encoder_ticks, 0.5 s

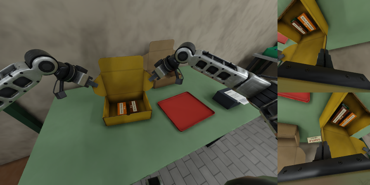R joints 67 53 -58 106 75 -69 9, 531 -176 974, 47 39 -79, -64 77 0, 2. L joints 66 43 -55 104 69 -73 12, 537 123 975, 46 -41 -79, 66 75 0, 2. Torso joints 373. Base. Head -12 41. Camera 122 -17 1254, 74 -16 -66, -21 -98 0
2809,2649,1391,3252,2899,1264,2145,2,2796,2536,1418,3231,2831,1212,2181,2,373,0,0,2048,1912,2517

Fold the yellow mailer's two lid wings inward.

2819,2537,1291,3433,2487,1034,2799,0,2790,2414,1321,3385,2434,984,2781,0,372,0,0,2048,1911,2518
